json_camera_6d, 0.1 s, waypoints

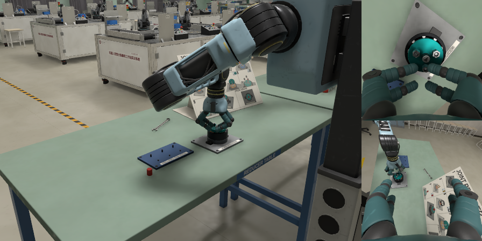R 263 -322 1288, -75 65 -8, -51 -50 70, 112, tips 19 -66 131, 19 66 131, -19 66 131, -19 -66 131. L 121 40 1164, 1 93 37, 96 10 -26, 14, tips 19 16 110, 19 -14 109, -19 -14 109, -19 14 109. Base. Camera 525, -1 -93 -37
{"right": {"position": [0.263, -0.322, 1.288], "rotation": [-0.418, -0.565, -0.711, -0.508, -0.504, 0.699], "gripper": 0.112, "thumb": [0.019, -0.066, 0.131], "index": [0.019, 0.066, 0.131], "middle": [-0.019, 0.066, 0.131], "ring": [-0.019, -0.066, 0.131]}, "left": {"position": [0.121, 0.040, 1.164], "rotation": [0.282, -0.361, 0.889, 0.959, 0.100, -0.264], "gripper": 0.014, "thumb": [0.019, 0.016, 0.110], "index": [0.019, -0.014, 0.109], "middle": [-0.019, -0.014, 0.109], "ring": [-0.019, 0.014, 0.109]}, "base": [0.000, 0.000, 0.000]}

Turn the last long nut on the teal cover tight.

{"right": {"position": [0.262, -0.322, 1.288], "rotation": [-0.419, -0.564, -0.712, -0.508, -0.503, 0.699], "gripper": 0.112, "thumb": [0.019, -0.066, 0.131], "index": [0.019, 0.066, 0.131], "middle": [-0.019, 0.066, 0.131], "ring": [-0.019, -0.066, 0.131]}, "left": {"position": [0.108, 0.044, 1.156], "rotation": [0.291, -0.356, 0.888, 0.957, 0.106, -0.271], "gripper": 0.011, "thumb": [0.019, 0.014, 0.109], "index": [0.019, -0.014, 0.109], "middle": [-0.019, -0.014, 0.109], "ring": [-0.019, 0.014, 0.109]}, "base": [0.000, 0.000, 0.000]}
